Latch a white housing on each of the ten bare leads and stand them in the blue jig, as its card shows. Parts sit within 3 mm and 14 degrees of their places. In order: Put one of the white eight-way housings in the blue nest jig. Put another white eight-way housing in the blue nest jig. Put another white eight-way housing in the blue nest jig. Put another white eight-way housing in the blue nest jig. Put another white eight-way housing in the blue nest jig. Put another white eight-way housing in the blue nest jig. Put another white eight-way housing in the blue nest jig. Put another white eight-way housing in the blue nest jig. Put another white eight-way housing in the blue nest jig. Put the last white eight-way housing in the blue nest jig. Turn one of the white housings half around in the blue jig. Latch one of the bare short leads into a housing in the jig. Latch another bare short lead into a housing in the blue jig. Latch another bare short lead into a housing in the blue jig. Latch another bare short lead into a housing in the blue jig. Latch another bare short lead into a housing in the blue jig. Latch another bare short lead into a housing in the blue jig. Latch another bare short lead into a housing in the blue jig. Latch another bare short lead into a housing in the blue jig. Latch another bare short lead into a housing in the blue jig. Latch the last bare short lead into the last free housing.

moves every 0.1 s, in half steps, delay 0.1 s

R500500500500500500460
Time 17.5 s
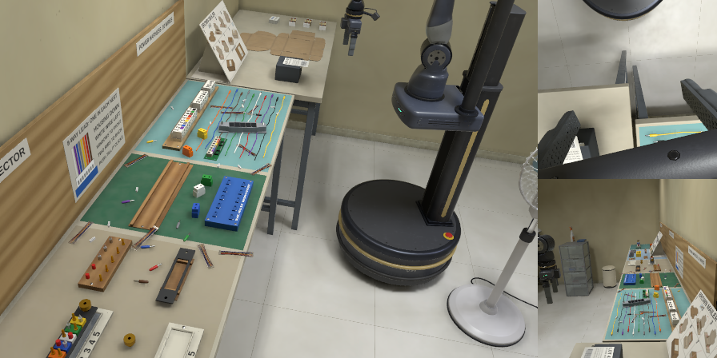C536 R584678721501600500506499400110e656576706

R490506493499492497460
R475516483496478494460
R455528470494460490460
R438536459491444486460
R425544453489428487460
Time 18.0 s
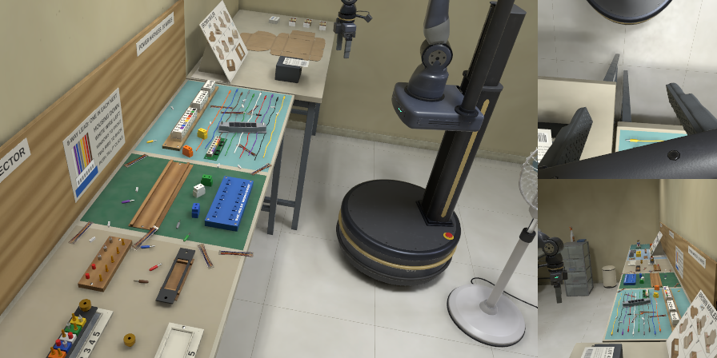C536 R575683714509600497533494406073e642579707

R421548448484416492460
R421546448482410495465
R425542450481410497500
R426542451479410501500
R427542449476410503500
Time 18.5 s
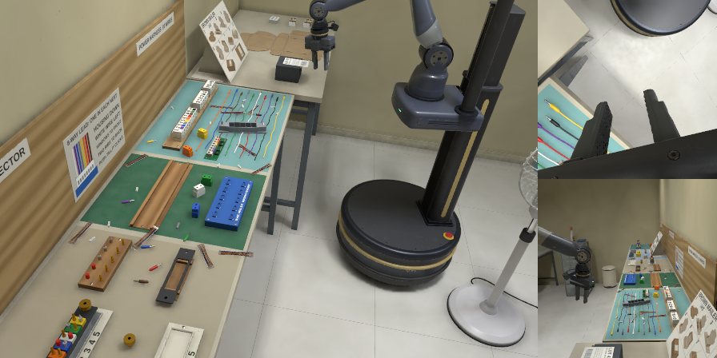C536 R554696700519598492590479463029e615592704

R426542451475408505500
R425544450476410508500
R423546449477412510500
R422548446476414512500
R425548450477424513500
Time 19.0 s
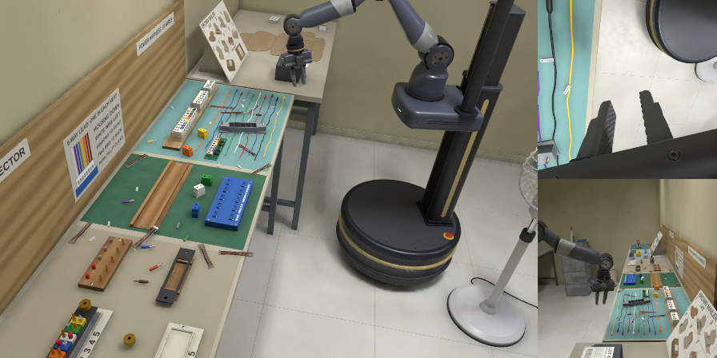C536 R533709686522597487587487547029e595611699

R433546454482438513500
R449536464487456511500
R462528474492470507500
R477516488495484504500
R493506496
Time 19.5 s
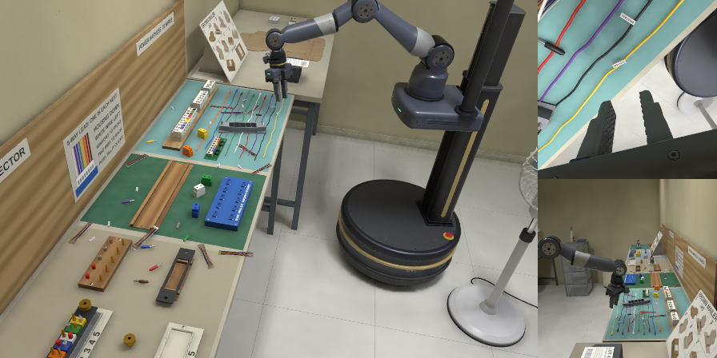C536 R520719677521597484563499578029e586627695

hold
hold
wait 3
R503496504
hold
hold
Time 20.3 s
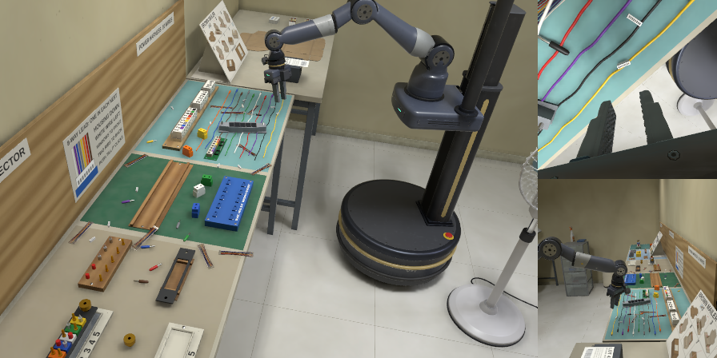C536 R520719677520597484563500578029e586627695

hold
R501512503500494500500
R501528503500490500500
R500544504500486500500
R499550506499486502500
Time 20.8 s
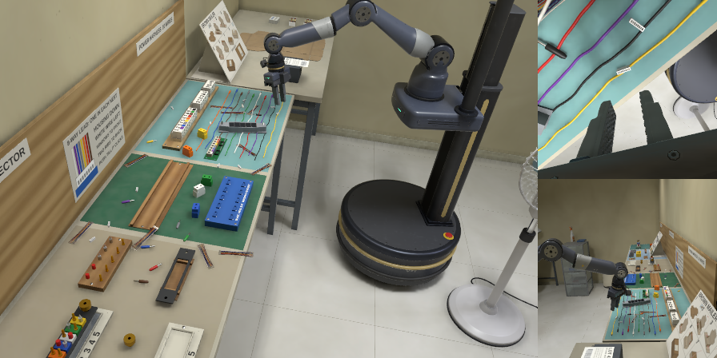C536 R520724677521597485558500582029e584631695

R502548505499490502500
R500536504
R501520503500500500500
hold
hold
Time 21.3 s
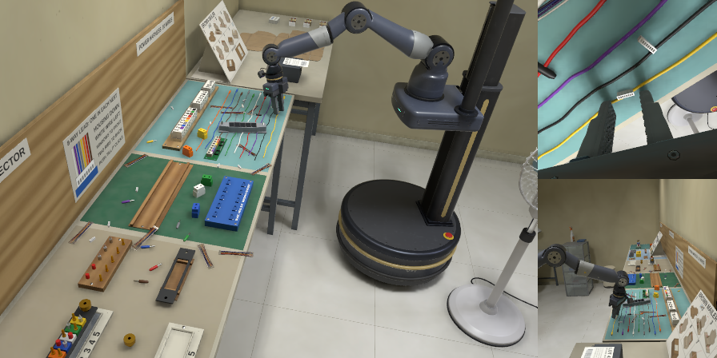C536 R520733678522597486554500584029e582636695

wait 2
R502502501
hold
R502504501
R500504500
R502504501
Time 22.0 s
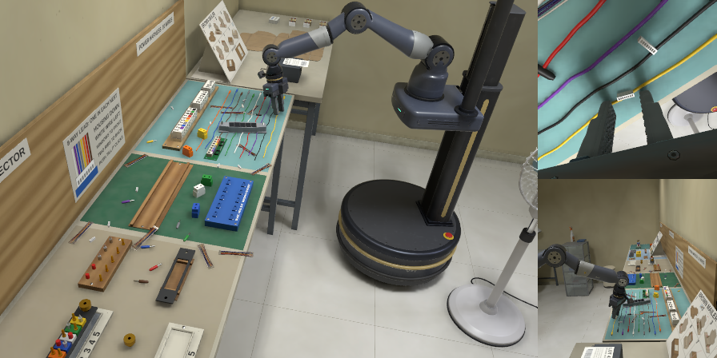C536 R520734678522597486554500584029e582637695

R502502501
R502502501
R502504501
R502504501
R502504501
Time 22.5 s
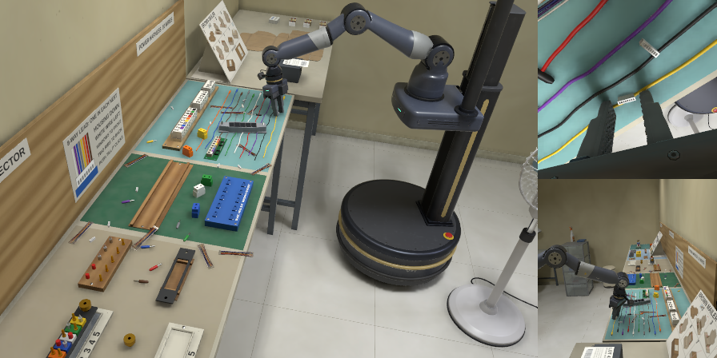C536 R520735678522597486554500584029e582637694

R502504501
R502498501
hold
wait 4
R502496501
R502492501
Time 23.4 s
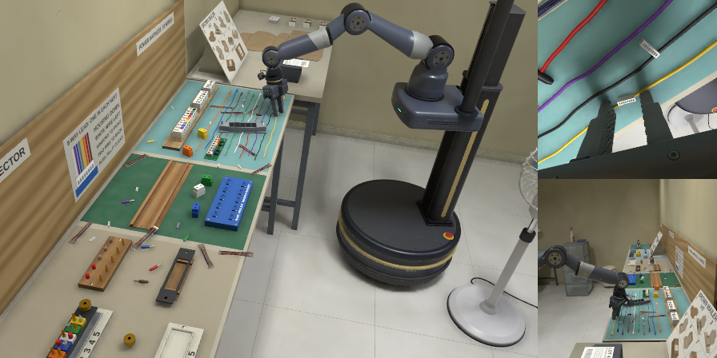C536 R520735678522597486554500584029e582637694

hold
R502496501500498500471
hold
hold
hold
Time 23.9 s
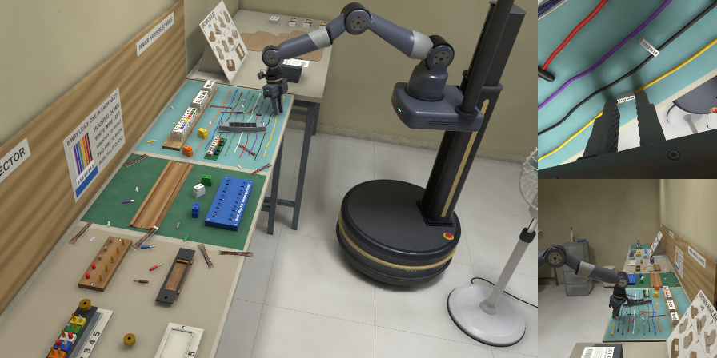C536 R520734678522597486554500584018e582637694

R502494501
R502472501
R507446499
R524424488499496502500
R544416471500492504500
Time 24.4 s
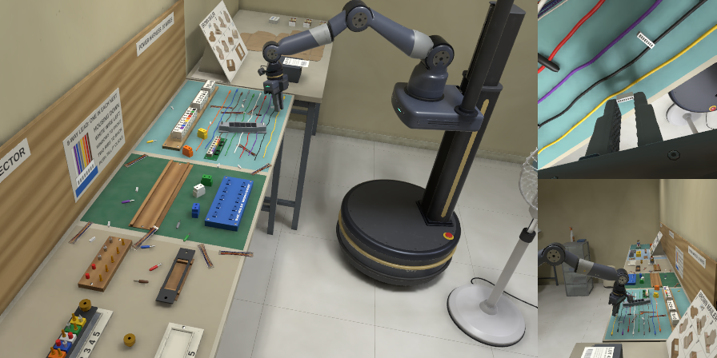C536 R521726677522597486553500585017e585629694

R573434450499486502500
R594462436500480496500
R605482428501476494500
R607492427500472496500
R607496427500470496500
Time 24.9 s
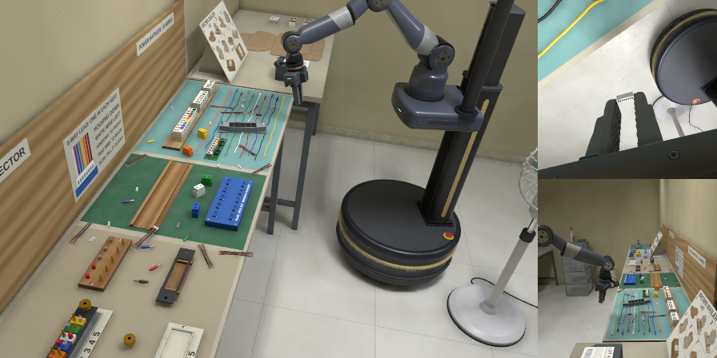C536 R543714662524597490538500593017e599609684

R607498427500470496500
R606498426501468498500
R605496428500468500500
R596494435497470501500
R586494443497474501500
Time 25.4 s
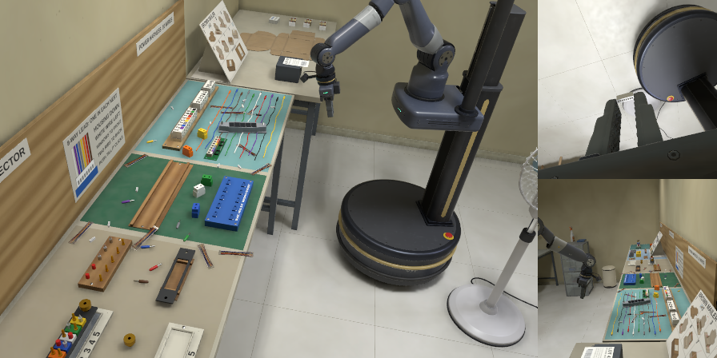C536 R572714642527596499509499600017e614600673

R564494459499480502500
R544492471499484502500
R523494487497492501500
hold
hold
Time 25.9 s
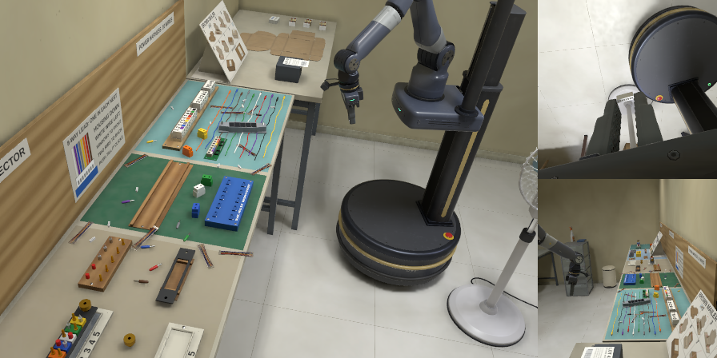C536 R585712633526597501494500600017e620597669

hold
hold
B502503499
B506509498
R500500500 B510515496
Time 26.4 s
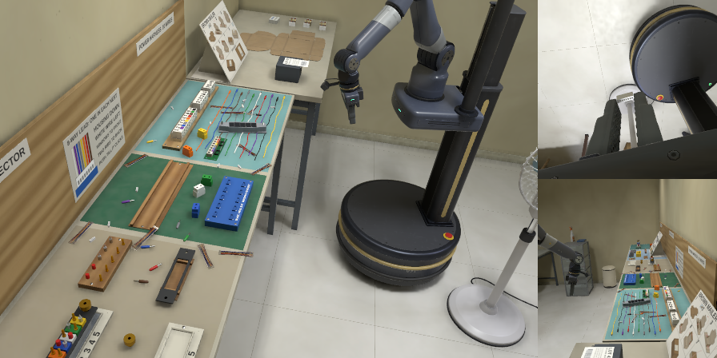C536 R584712632526597501495500600017e619597668

B514521495
B519527493
B523532492
B526537491
B529542490
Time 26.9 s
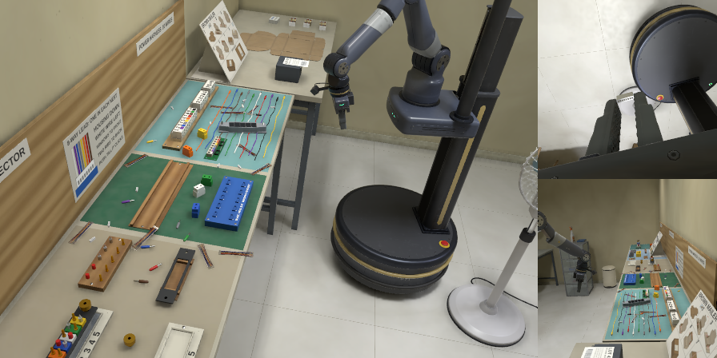C536 R572712619526597500498500600017e608597654

B532547489
B534549488
B536552487
B538554486
B540557486
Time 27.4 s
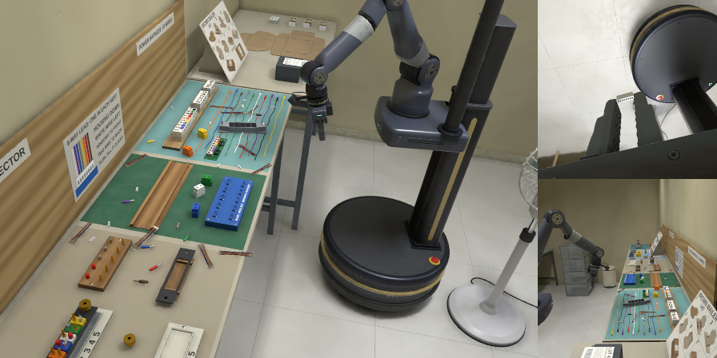C536 R550712596526597499503500600017e587597629

B540557486
B541559485
B540558485
B540558486
B539556486
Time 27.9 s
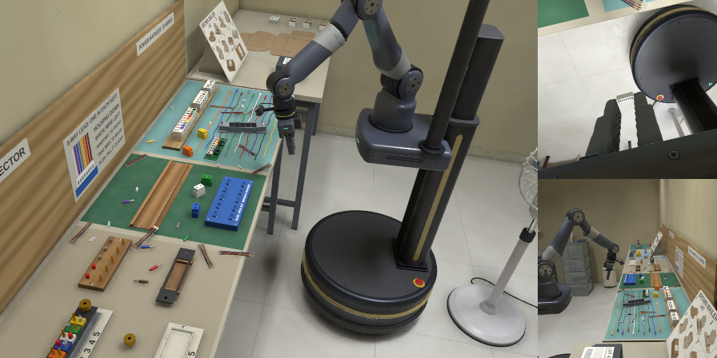C536 R523713570526597498508500600017e562597601

B538554486
B536551487
B533548489
B530544489
B527539490
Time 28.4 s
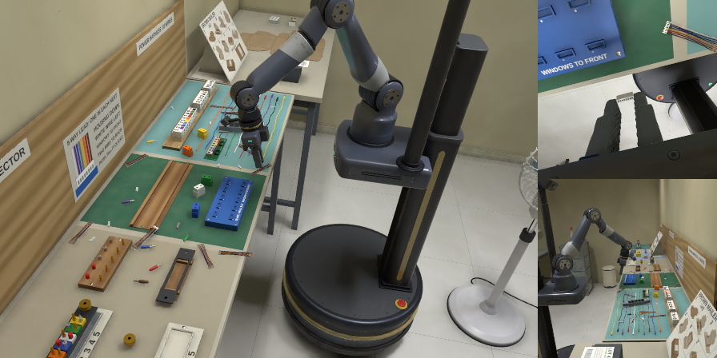C536 R499713550526597497513500599017e540597579

B525535491
B521531493
B517525494
B512518495
B509512497
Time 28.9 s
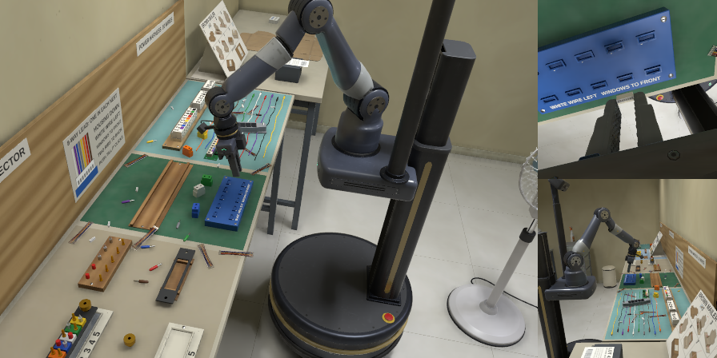C536 R485713539526597496515500599017e527597567

B504507499
hold
hold
hold
hold
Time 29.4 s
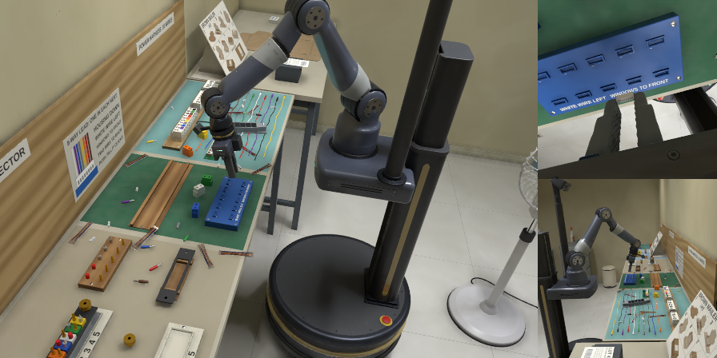C536 R484712538526597496516500599017e525597566

hold
hold
R504500502
R516510504
R530522507
R533536506
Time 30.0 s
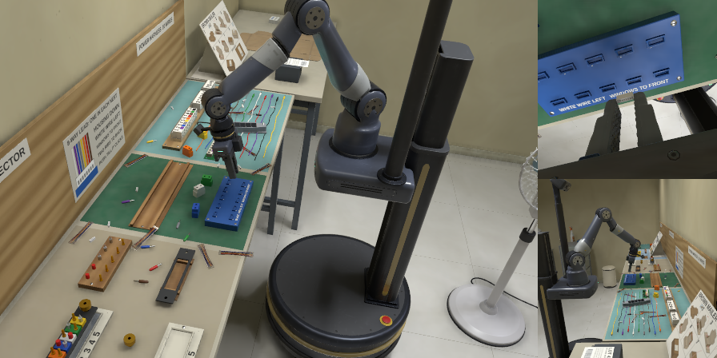C536 R486714538526597496516500599017e526597565

R529546506500500500500
R520544506
R510534503
R504518502
hold
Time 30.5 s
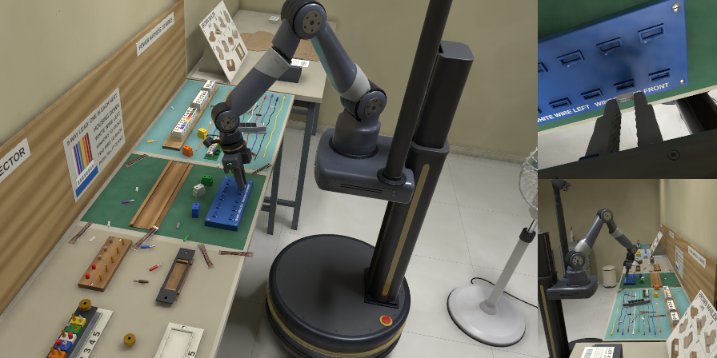C536 R491725539526597496516500599017e522600563

hold
hold
R503504504
R503508504
R501508503
R502506501
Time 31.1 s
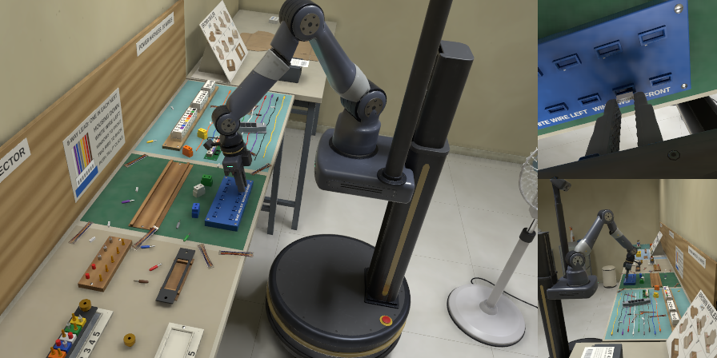C536 R491726539526597496516500599017e522601563

R502508501
R502510501
hold
hold
hold
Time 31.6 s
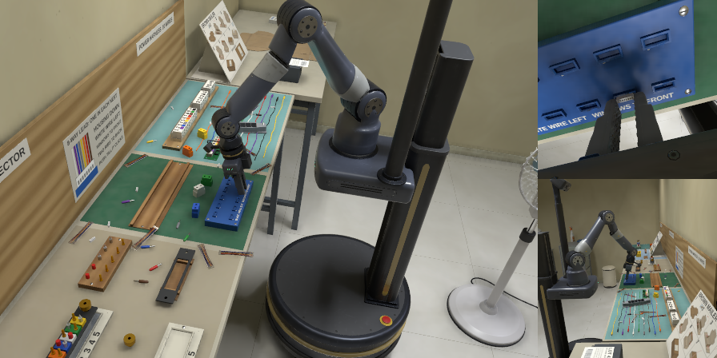C536 R491728539526597496516500599017e521602563

hold
R501498503502502501510
R501498503502502501507
R502498501
hold
R501494503
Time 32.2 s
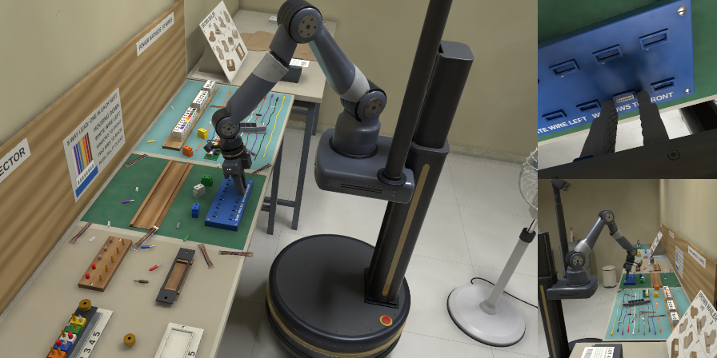C536 R491728539525597497516499599024e521602562

R497476510498504504500
R493456521497512505500
R482440543498528508500
R471434561501542512500
R464434578500554513500
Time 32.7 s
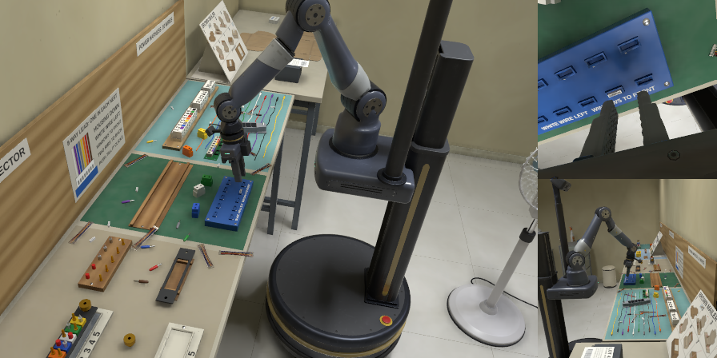C536 R487716548518598491535502593024e528593571

R459438589500564513500
R454452598501570512500
R450468602501576507500
R447482608500580504500
R447492608499580502503
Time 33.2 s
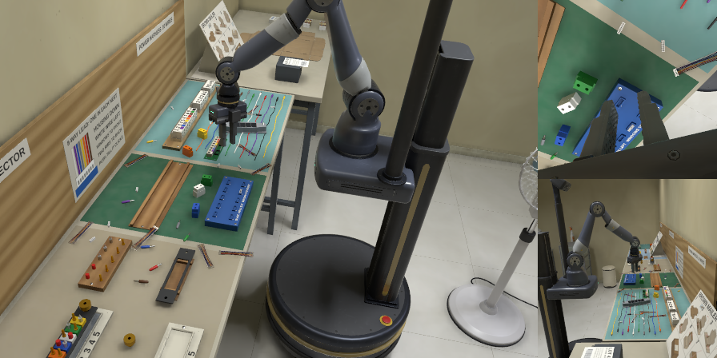C536 R473705574501599485586507550024e534587587

R446496609499582502500
R446498609499584502504
R447500608496582503500
R447500608495580504500
R447498608495580504500
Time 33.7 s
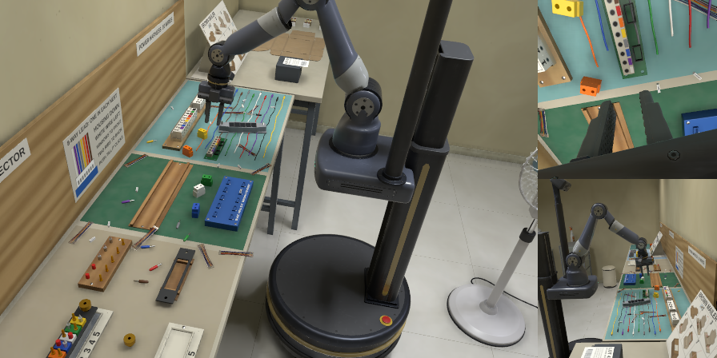C536 R458704603488598486596509475028e529591599

R447498608495580506500
R447498608494578508500
R449498609493574510500
R449498609492570512500
R447500608492568512500
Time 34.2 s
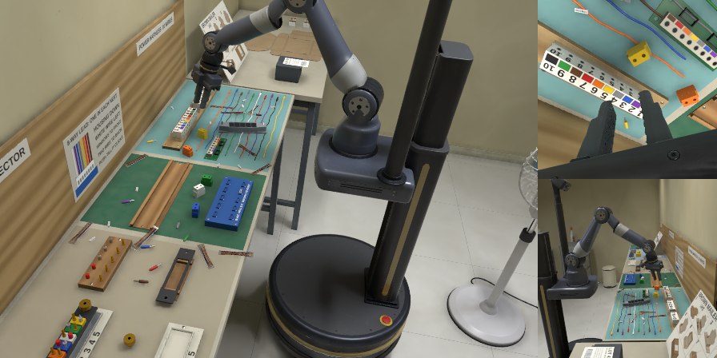C536 R443704633474596493555509417028e523598612

R446506605492562512500
R448514606491560513500
R450526602491554513500
R452536597492548512500
R458544586492540512500
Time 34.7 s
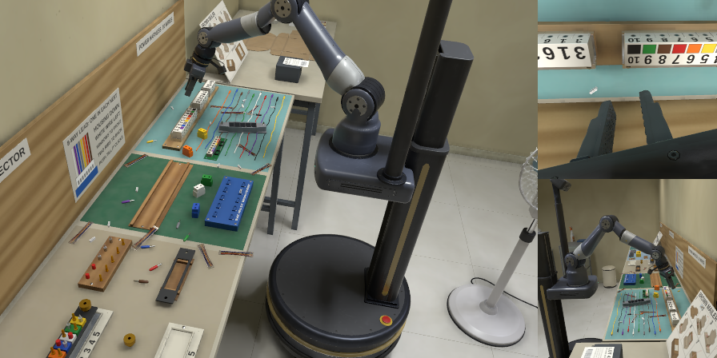C536 R428710661463593502504504400028e515613625

R463544571495532511500
R473538553498524508500
R482526536499514506500
R491512518
R497502505499502502500
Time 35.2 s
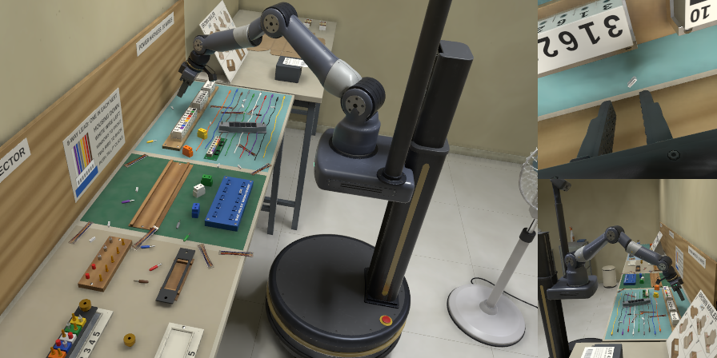C536 R421719675458591507484500401028e510625632

hold
R503498499
hold
hold
R501498498
R502498496
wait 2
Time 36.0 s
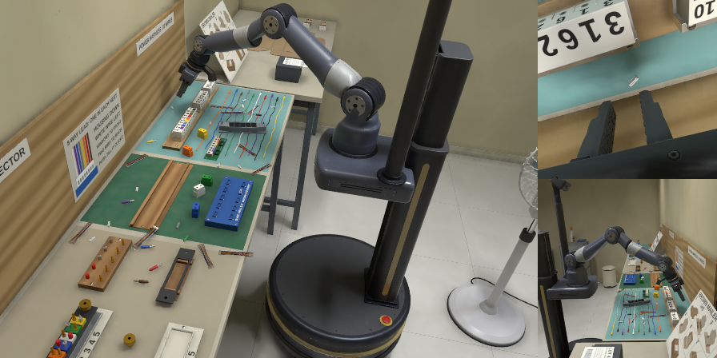C536 R421719674458590507484500401028e510625632

hold
R486498497500484500500
R469500495499464502500
R463512494498442508500
R464524495497428514500
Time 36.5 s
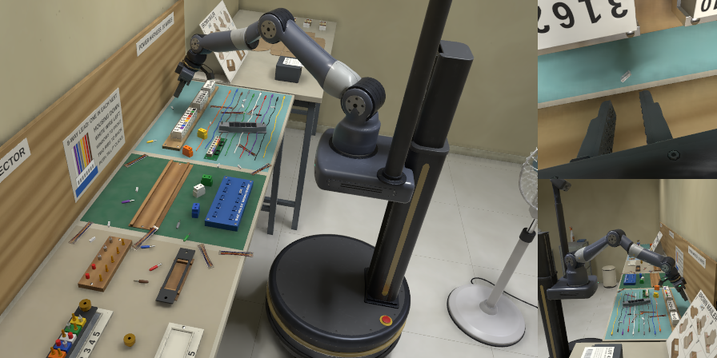C536 R416720673456590495509499400028e508633635

R475538496497428519500
R490546497497440519500
R498546499498466512500
R500542500
R501528498
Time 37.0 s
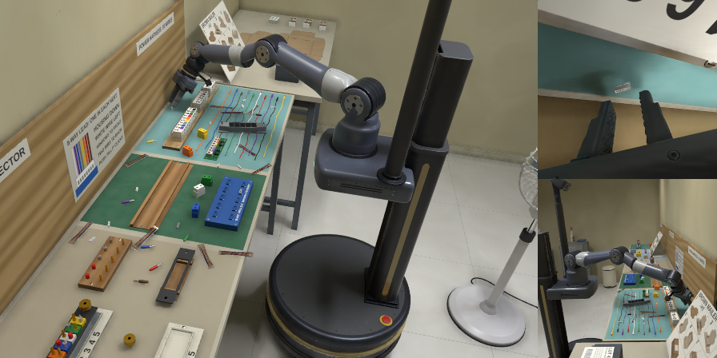C536 R412732673452583473550500413028e506656642

R503518499
R500506500500500500500
hold
hold
R500496500
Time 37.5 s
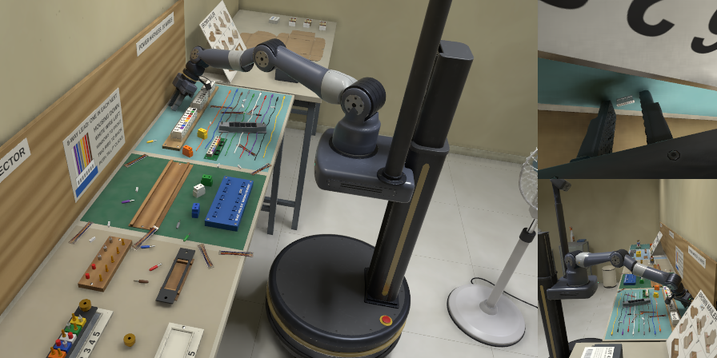C536 R412734673452583473550500413028e506658642

R498492499
hold
R501494498500500500472
hold
hold
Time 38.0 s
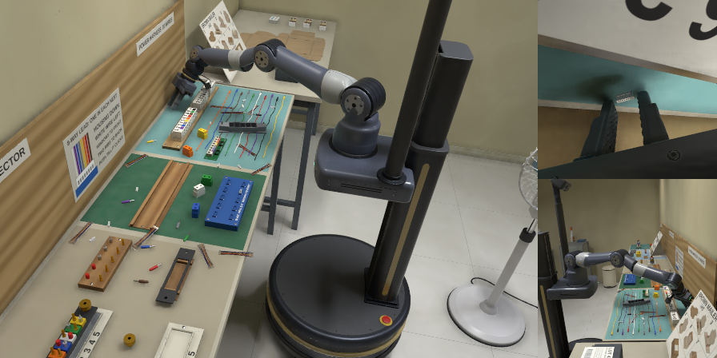C536 R411734673452584473550500413018e505658642

hold
R503494499
R503472499
R504448493
R514428473500506491500
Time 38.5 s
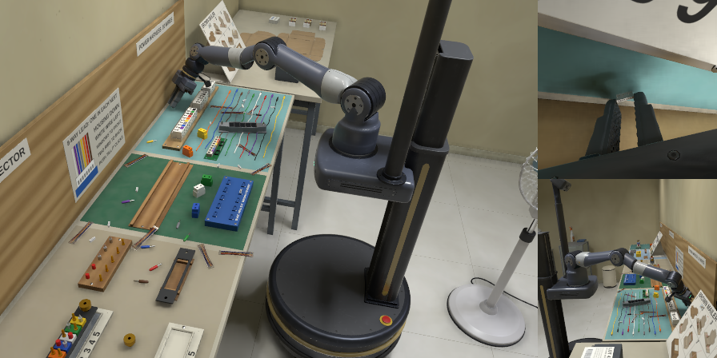C536 R412728673452583473550500413017e506653642

R527420448498514481500
R539428424499522475500
R549448408502528470500
R555464398506532467500
R555476393508532468500
